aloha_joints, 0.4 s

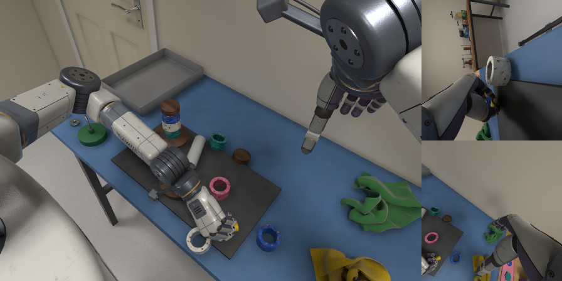R joints 126 50 -81 114 93 -98 64, 458 -183 406, 0 0 -100, 100 0 0, 96, tips 15 -12 123, 21 106 124, 4 106 125, -13 107 122, -28 104 102. L joints 70 31 -100 118 59 -24 -54, 395 -100 28, 55 -50 -67, 68 74 0, 8, tips 15 -29 125, 15 -62 126, 6 -44 74, -10 -40 66, -21 -39 60. Torso joints 692. Camera 119 -219 675, 54 39 -74, 63 -78 5
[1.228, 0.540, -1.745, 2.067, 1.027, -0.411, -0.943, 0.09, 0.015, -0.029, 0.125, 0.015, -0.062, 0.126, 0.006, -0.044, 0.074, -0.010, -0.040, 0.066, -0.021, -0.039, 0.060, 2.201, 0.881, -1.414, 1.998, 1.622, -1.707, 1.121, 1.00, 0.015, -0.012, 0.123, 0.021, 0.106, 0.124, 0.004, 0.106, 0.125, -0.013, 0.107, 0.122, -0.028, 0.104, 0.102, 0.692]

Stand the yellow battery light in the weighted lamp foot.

[1.244, 0.540, -1.744, 2.073, 1.046, -0.415, -0.940, 0.00, 0.017, -0.049, 0.118, 0.018, -0.043, 0.119, 0.006, -0.044, 0.070, -0.009, -0.040, 0.061, -0.020, -0.039, 0.056, 2.201, 0.882, -1.414, 1.998, 1.622, -1.707, 1.121, 1.00, 0.015, -0.012, 0.123, 0.021, 0.106, 0.124, 0.004, 0.106, 0.125, -0.013, 0.107, 0.122, -0.028, 0.104, 0.102, 0.692]
